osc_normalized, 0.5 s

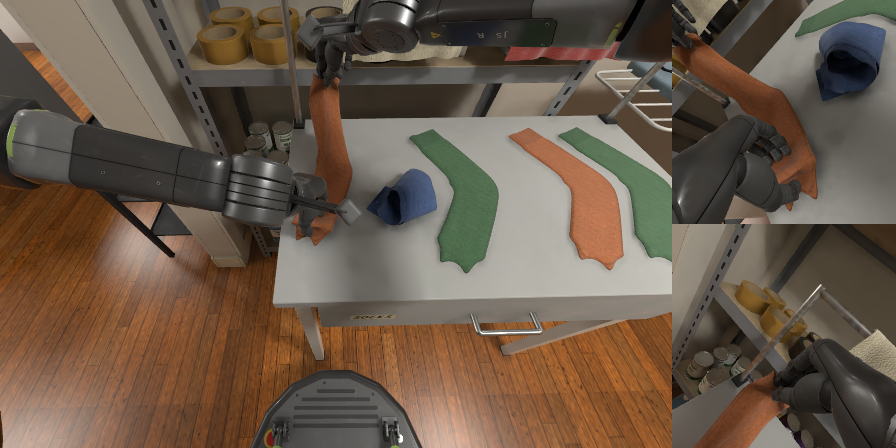R 673 16 998, 31 16 -94, 84 42 35, 0, tips 16 42 126, 22 54 127, 7 51 127, -12 47 122, -27 49 110. L 453 43 836, 1 -1 -100, -96 28 -1, 33, tips 15 -21 124, 21 -69 125, 4 -70 125, -12 -68 121, -28 -72 109. Base. Head 0 46. Camera 155 0 1252, 57 0 -82, 0 -100 0

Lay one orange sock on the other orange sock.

[0.000, 0.000, 0.000, 0.000, 0.000, 0.000, 1.00, 0.000, 0.000, 0.000, 0.000, 0.000, 0.000, 0.000, 0.000, 0.000, 0.000, 0.000, 0.000, 0.000, 0.000, 0.000, 0.019, -0.011, 0.000, 0.000, 0.000, 0.000, 0.61, 0.001, -0.034, 0.000, 0.000, 0.044, 0.000, 0.000, 0.040, 0.000, 0.000, 0.038, 0.000, -0.001, 0.048, 0.000, 0.000, 0.000, 0.000, 0.000, 0.000]
